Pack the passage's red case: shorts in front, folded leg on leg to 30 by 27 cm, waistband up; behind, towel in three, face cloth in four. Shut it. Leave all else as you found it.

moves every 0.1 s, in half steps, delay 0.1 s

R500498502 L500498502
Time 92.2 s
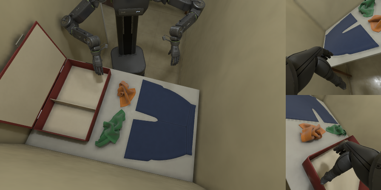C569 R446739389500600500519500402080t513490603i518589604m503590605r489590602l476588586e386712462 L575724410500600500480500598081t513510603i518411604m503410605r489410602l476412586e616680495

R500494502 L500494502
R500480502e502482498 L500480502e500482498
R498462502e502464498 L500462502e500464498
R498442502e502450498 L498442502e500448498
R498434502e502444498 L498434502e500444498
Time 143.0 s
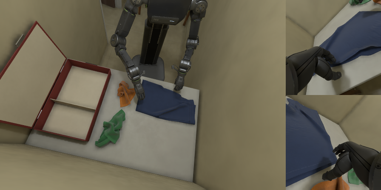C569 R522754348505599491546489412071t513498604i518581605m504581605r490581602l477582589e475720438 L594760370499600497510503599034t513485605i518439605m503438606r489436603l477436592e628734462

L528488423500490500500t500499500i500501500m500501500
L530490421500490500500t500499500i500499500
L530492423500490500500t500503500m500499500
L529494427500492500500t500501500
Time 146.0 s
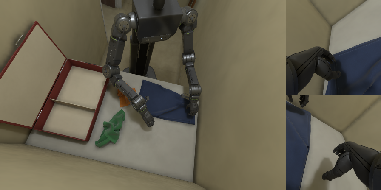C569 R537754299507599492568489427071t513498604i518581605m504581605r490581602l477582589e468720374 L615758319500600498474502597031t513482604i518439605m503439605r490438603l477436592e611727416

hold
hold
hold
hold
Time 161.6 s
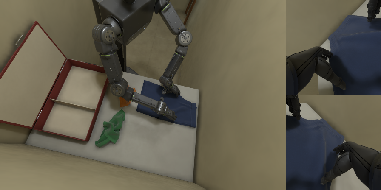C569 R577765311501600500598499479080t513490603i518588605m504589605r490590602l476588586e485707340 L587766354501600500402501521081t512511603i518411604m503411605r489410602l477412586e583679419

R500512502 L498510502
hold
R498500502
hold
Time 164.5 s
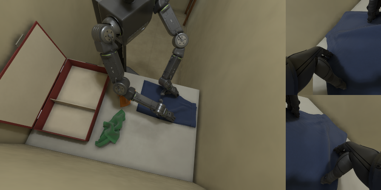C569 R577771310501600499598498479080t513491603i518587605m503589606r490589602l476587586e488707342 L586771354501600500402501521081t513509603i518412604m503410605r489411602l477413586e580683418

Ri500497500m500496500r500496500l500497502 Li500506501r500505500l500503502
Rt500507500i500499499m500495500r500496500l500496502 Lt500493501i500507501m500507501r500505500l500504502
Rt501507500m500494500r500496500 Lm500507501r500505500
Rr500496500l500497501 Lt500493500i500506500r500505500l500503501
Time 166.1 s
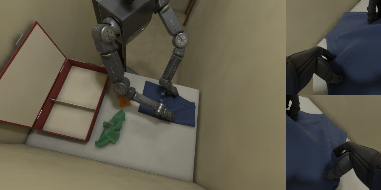C569 R577771311501600500598499479066t512504604i517586605m503580605r489567602l477563592e488707342 L587771354501600500402501521057t512495604i518428606m503422605r490436602l477437592e580682418

Rm500494501r500495500l500495500 L499506504i500504500m500505500r500505500l500505500
R498506500r500495500l500495500 Lt501494500i500504500m500505500r500505500l500505500
Rt501507501r500494500l500495500 Li500505500m500505500r500505500l500505500
Rm500495500r500494500l500495500 Lt500494500m500505500r500505500l500505500
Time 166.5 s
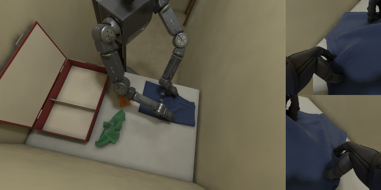C569 R577771311501600500598499479064t512505604i517586605m503578605r489562603l477557592e488707342 L586771354500600500402501521053t512494604i518430605m503426605r490442602l477444592e580682418

Rm500495500r500494500l500495500 Lt500494500i500505500m500505500r500505500l500505500
R496508503t500505500m500495500r500494500l500495500 Lt500494500i500505500m500505500r500505500l500505500
Rm500495500r500494499l500495500 Lt500494500i500505500m500505500r500505500l500505500
Rm500495500r500493499l500495500 Lt500493500i500505500r500506500l500505500
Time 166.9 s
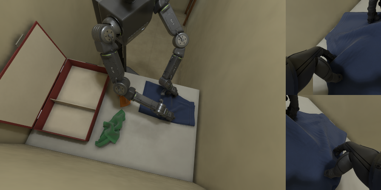C569 R577771311500600500598499479062t512506605i517586605m503577605r489555603l477550592e488707342 L586771354500600500402500521048t512492604i518433606m503430605r490447602l477450592e580682418

R498506500t501505500m500495500r500494499l500495500 Li500505500m500505500r500506500l500505500
Rm500495500r500495500l500495500 Lt500493500i500506500r500506500l500506500
Rt501505500r500495500l500494500 Lt500493500i500506500m500505501r500506499l500506500
Rt501506500m500495500r500495500l500495500 Lt500493500i500506500r500507499
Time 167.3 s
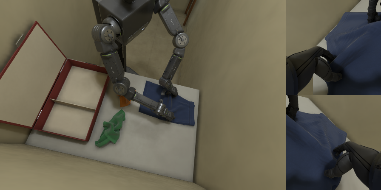C569 R577771311500600500598500479061t512507605i517586605m503575605r489549602l476544592e488707342 L586771354500600500402500521041t512489605i518437606m503434605r489453603l476456592e580682418

Rr500494500 L498506502t500493500i500507500m500505500r500506499
R498508502m500495501r500494500 Lt500492500i500507500m500506500r500506500
Rt501507500r501494499 L498506502t500492500i500508500m500506500
Rm500495500r501494499 Lt500494500i500509499m500505500
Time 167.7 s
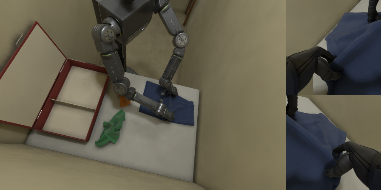C569 R577771311501600500598499479058t512508604i517586605m503572605r489543603l476540592e488707342 L586771354500600500402500521034t512486605i518441606m503439606r489460603l476460592e580682418

R496506503m500495500 Lt500497500i500509499m500506500
Rt500507500m500495500 Li499509499m500506500
Rm500495500 Li499508499m500506499
R498508500t501507500m500495500 Li500508499m500506499
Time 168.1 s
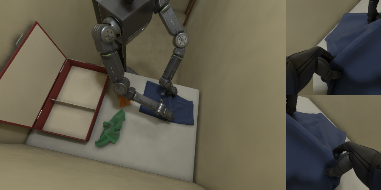C569 R577771311500600500598499479054t512511605i517586605m504570605r490539602l476540592e488707342 L586771354500600500402500521026t512485605i518448606m503445606r489462603l476460592e580682418

Rt501507500m500495500 L499504504i500508499m500506500
Rt501503500m500495500 Li500505499
Rm500495500 L500506502t500498499i500502499m500505500
R496506501m500495500 Lm500506500
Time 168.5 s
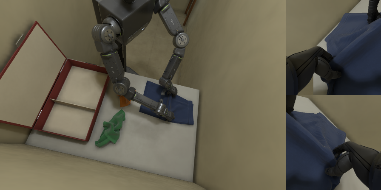C569 R577771311500600500598500479053t512511605i517586605m504568605r490539602l476540592e488707342 L586771354500600500402500521020t512484605i518453606m503450606r489462602l476460592e580682418

R496506503m500495500 Lm500506500
Rm500495500 L498506502m500506500
Rm500495500 Lt501483497i499505498m501503498r500498500l500498500
Rm500494500 Lt503469492i499512495m501506496
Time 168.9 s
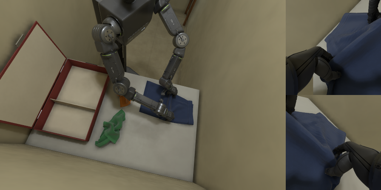C569 R577771311501600500598499479052t512511605i517586605m504566606r490538602l476540592e488707342 L587771354500600500402500521018t512485604i518454605m503455606r489462602l476460592e580682418

Rm500499500r499502501l500501500 Lt504460483i498518491m501509494l500499500
R496508501t501516498i500495502m500496499r499526502l497519502 Lt504464483
Rt503529493i500487503m500493498r500532500l500532500 Li498518491m501510495r500502499l500501500
Rt504539485i499479503m500488497r501526499l502527499 Ll500502500
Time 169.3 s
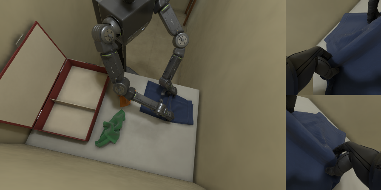C569 R577771311501600500598499479044t512517604i518584606m504564605r488551604l474550594e488707342 L586771354500600500402500521005t513473603i519456605m503456605r489459603l476458592e580682418

Rt504531486i499480501m500488497r501510498l503513498 Lt504467484i497520491m500511495
Rt502517492i499481500m500491498r500500499l502501499 Lm499512495
Rt501509496i500483498m500491498r500497500l500497499 Lt504467483i498521490
Rt501509496i500486498m500490498r500497500l500496500 L501508504t504466482i497522489m503512494
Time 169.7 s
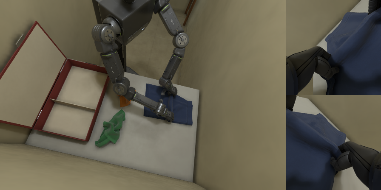C569 R577771311502600500598498479008t515544596i517571607m504558604r490567602l477569592e488707342 L586771354500600500402500521003t514473604i518456606m502457605r489460602l476460592e580682418

Rt501511495i500487498m500489497r500496500l500496500
Rt501515493i500485497m500485497r500495500l500495500 L501506504t504465482i497522489
Rt501516492i500487497m501484496r500493500l500493500 Li497522489m502512494
R498508500t502518490i500489497m501483495r500493500l500494500
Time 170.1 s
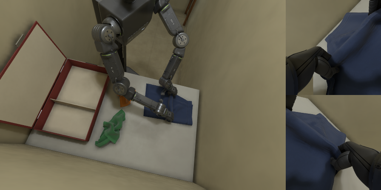C569 R577771311501600500598499479004t515543598i517563606m503557605r490562602l477564592e488707342 L586771354500600500402500521003t514473604i518456606m502458605r489460602l476460592e580682418

Rt502519489i500490497m501483494l500495500 Li497523488m502513494
Rm500482494r500497500 Lt504464481
hold
Rt502519488r500498500l500499500 Lm501513493
R496508501i500490498
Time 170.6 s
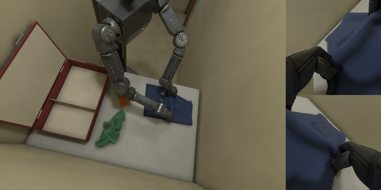C569 R577771311501600500598499479002t515544599i517561605m503556606r489555602l477557592e488707342 L586771354500600500402500521003t514473604i518456606m503458606r489460602l476460592e580682418

Rt502520488l500499500 L500506502
R496508501
Ri501489497m502482493
Rt502520487i501488497m502481493r500498500l500499500
hold
hold
R498508502
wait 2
Rt501521487
R496506503
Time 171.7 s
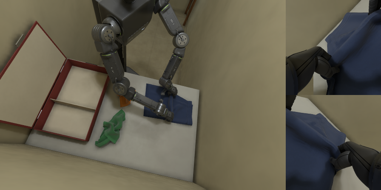C569 R577771310501600499598499479002t516544600i517561605m505556607r489554602l476555592e488707341 L586771354500600500402500521003t514473604i518456606m503458606r489460602l476460592e580682418

hold
R498508502
R498508502m499480493r500498500l500499500
hold
Rt501521486
Rt502522486i500487497
hold
hold
Ri500487496m502480492r500498499l500499500
R496506499t502523485
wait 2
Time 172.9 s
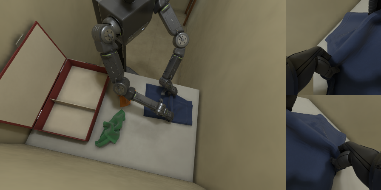C569 R577771311501600500598499479001t515544600i516561605m502555608r489553602l476553592e488707341 L586771354500600500402500521003t514473604i518456606m503458606r489460602l476460592e580682418

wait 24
R498506500
hold
hold
R498504500 L498504502
hold
R498502500e506492501 L500502502e496498501
R498500500e506490501 L500500502
R498498500e506490501 L500498502
R498496500e504492501 L499498504
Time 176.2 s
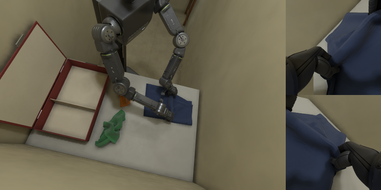C569 R577770311500600500598499479001t516544601i516561605m502555608r489553602l476553592e488706341 L586770354500600500402500521003t514473604i518456606m503458606r489460602l476460592e580682418

R498494500e504492501 L499496504
R498494500e504492501 L499494504
R498492500e504490501 L500492502
R498490500e504490501 L500492502i497524488
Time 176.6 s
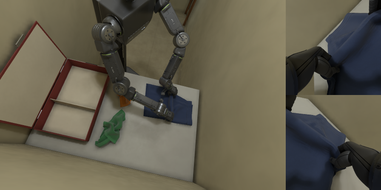C569 R577770311500600500598500479001t516544601i516561605m502555608r489552602l476553592e488705342 L586770354500600500402500521003t514472604i518456606m503458606r489460602l476460592e580681418

R498490502e504490501 L500490502
R498490502e504490501 L498490502m501514493
R498488502e506488501 L498490502t504463480
R498488502e506488501 L498488502
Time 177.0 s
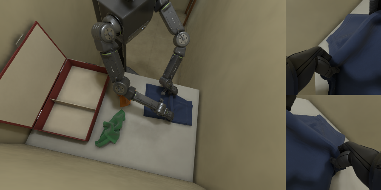C569 R577769311500600500598500479001t516544601i516561605m502554608r489552602l476553592e488704342 L586768354500600500402500521002t514473604i518457606m504459606r489461602l476460592e580679418

R498488502e506488501 L498488502t504462480
R498488502e506488499 L499488504
R498486502e506486499 L501488504
R498484502e506486499 L500486502i497523487
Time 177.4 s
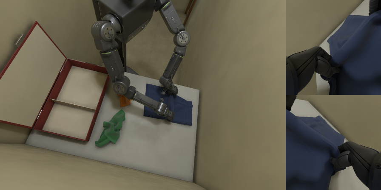C569 R577767311500600500598500479001t516544601i516561605m502554608r489552602l476553592e488702342 L586767354500600500402500521002t514473605i518457606m504459607r489461602l476460592e580678418

R498484502e506486501 L498486502
R498486502e506486501 L498486502
R500486502e506486501 L498486502m501514492
R500484502e506486499 L498486502
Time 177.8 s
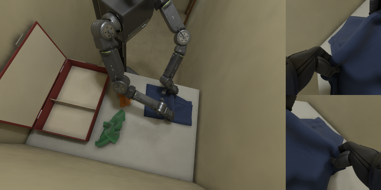C569 R577765311500600500598500479001t516544601i516561605m502554608r489552602l476553592e488700342 L586765354500600500402500521002t514472605i518456606m504458607r489461602l476460592e580676418

R500484502e506484499 L498484502
R498482502e506484499 L500484502
R498484502e506484501 L501484504
R498484502e506484501 L501484504
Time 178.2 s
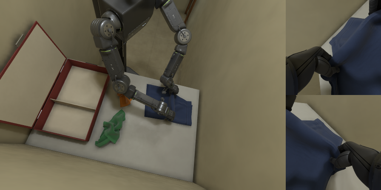C569 R577762311500600500598500479001t516544601i516561605m502554608r489552602l476553592e488698342 L586762354500600500402500521002t514472605i518456606m503459607r489461602l476460592e580674418

R498484502e506484501 L499484504
R498482502e506484501 L498484502
R498482502e506484501 L498484502
R498482502e506484499 L498484502
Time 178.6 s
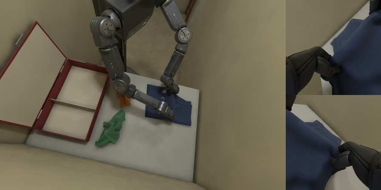C569 R577760310500600500598500479001t516544601i516561605m502554608r489552602l476553592e488696342 L586760354500600500402500521002t514472605i518456606m503459607r489461602l476460592e580671418

R498482502e506484499 L498484502
R498482502e506484499 L498484502
R498482502e506484501 L500484502
R498484502e506484501 L501484504
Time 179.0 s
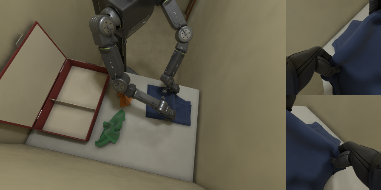C569 R577758310500600500598500479001t516544601i516561605m502554608r489552602l476553592e488693342 L586758354500600500402500521002t514472605i518456606m503459607r489461602l476460592e580669418

R498484502e506484501 L499484504
R498484502e506484499 L499484504
R498482502e506484499 L498482502
R498482502e506484499 L500484502
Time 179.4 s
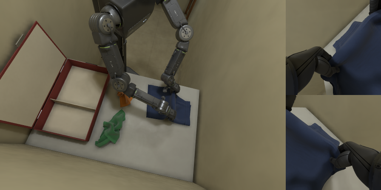C569 R577756310500600500598500479001t516544601i516561605m502554608r489552602l476553592e488691342 L586756354500600500402500521002t514472605i518456606m503459607r489461602l476460592e580666418

R498482502e506484499 L498484502
R498484502e506484501 L498484502
R498484502e506484501 L498484502
R498484502e506486499 L499484504
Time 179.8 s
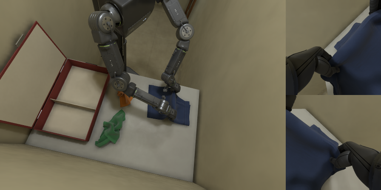C569 R577753310500600500598500479001t516544601i516561605m502554608r489552602l476553592e488689342 L586753354500600500402500521002t514472605i518456606m503459607r489461602l476460592e580664418

R498484502e506486499 L501486504
R500484502e506486499 L501486504
R500486502e506486501 L500486502
R498486502e506486501 L498486502
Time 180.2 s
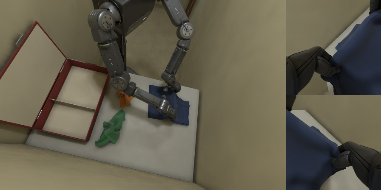C569 R577751310500600500598500479001t516544601i516561605m502554608r489552602l476553592e488686342 L586751354500600500402500521002t514472605i518456606m503459607r489461602l476460592e580662418

R498486502e506486501 L498486502
R498486502e506486501 L498486502
R499486504e506488499 L499488504
R499488504e506488499 L499488504
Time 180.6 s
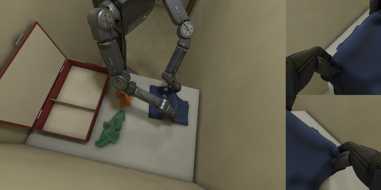C569 R577749310500600500598500479001t516544601i516561605m502554608r489552602l476553592e488685342 L586749354500600500402500521002t514472605i518456606m503459607r489461602l476460592e580660418

R498488502e506490499 L499490504
R498488502e506490501 L500488502
R498488502e506490501 L500490502
R498490502 L498490502
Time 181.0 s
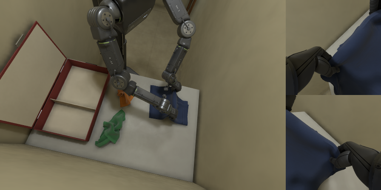C569 R577748310500600500598500479001t516544601i516561605m502554608r489552602l476553592e488683342 L586748354500600500402500521002t514472605i518456606m503459607r489461602l476460592e580659418

R498490502 L499490504
R498490502
Re506490499 L500492502e500494500
R498492502 L498492502
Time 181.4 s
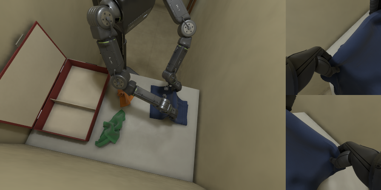C569 R577747310500600500598500479001t516544601i516561605m502554608r489552602l476553592e487682342 L586747354500600500402500521002t514472605i518456606m503459607r489461602l476460592e580658418

R500492502l501499500 L498492502
R498492502
hold
R498494502 L501494504
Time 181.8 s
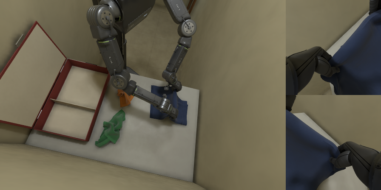C569 R577746310500600500598500479001t516544601i516561605m502554608r489552602l477552592e488681341 L586746354500600500402500521002t514472605i518456606m503459607r489461602l476460592e580657418

hold
hold
Rr500499500 L498498502
hold
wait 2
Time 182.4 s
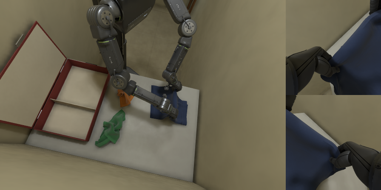C569 R577746310500600500598500479001t516544601i516561605m502554608r489551602l477552592e487681341 L586746354500600500402500521002t514472605i518456606m503459607r489461602l476460592e580657418

hold
R499490504500502498500 L499490504
R499482504499502496500 L499482504499502496500
R496476503499502494500 L500476502497502494500
R496472503499502494500 L498474502497502494500
R496470501499504494500m502481492 L498472502499502494500
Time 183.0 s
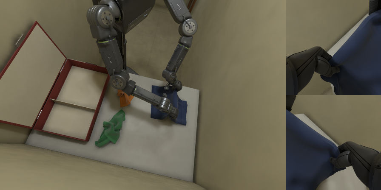C569 R577744311502600500598498478001t516544601i516561605m502554608r489551602l477552592e486682341 L587744354501600500402502522002t514472605i518456606m503459607r489461602l476460592e581656419

R496468503497504493500 L498470502499502492500
R496468503497504493500i501486496 L500468502499504492500
R496466503499504492500 L500466502498504490500e508476499
R496464501498504490500t501523485 L500464502499504492500e507476497
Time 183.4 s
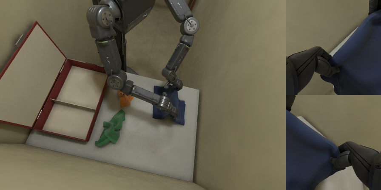C569 R577739310505600498597494477001t516544601i516561605m503554608r489551602l477552592e482683341 L587739354505600498403506523002t514472605i518456606m503458607r489461602l476460592e583653419

R494462501498504490500 L500462500496504491500e507476497
R494462501498504490500m501480491 L500462500496504491500e507480495
R494458501496504491500 L500462500496504491500
R494458499496504491500 L500460500498504490500
